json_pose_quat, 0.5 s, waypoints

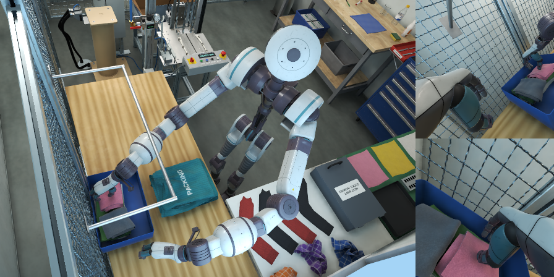R 906 -279 96, 7 -3 -100, 91 -42 8, 38, tips 21 29 153, 30 87 154, 6 87 154. L 944 145 271, 24 -25 -94, -65 68 -34, 51, tips 21 -23 153, 30 -94 154, 6 -93 154. Base. Camera 1167 328 1669, -51 -26 -82, -68 71 19
{"right": {"position": [0.906, -0.279, 0.096], "rotation": [0.031, 0.842, 0.539, 0.021], "gripper": 0.038, "thumb": [0.021, 0.029, 0.153], "index": [0.030, 0.087, 0.154], "middle": [0.006, 0.087, 0.154]}, "left": {"position": [0.944, 0.145, 0.271], "rotation": [0.064, -0.369, 0.913, -0.161], "gripper": 0.051, "thumb": [0.021, -0.023, 0.153], "index": [0.030, -0.094, 0.154], "middle": [0.006, -0.093, 0.154]}, "base": [0.000, 0.000, 0.000]}

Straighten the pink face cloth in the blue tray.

{"right": {"position": [0.906, -0.278, 0.088], "gripper": 0.037, "thumb": [0.022, 0.029, 0.153]}, "left": {"thumb": [0.021, -0.022, 0.153]}}
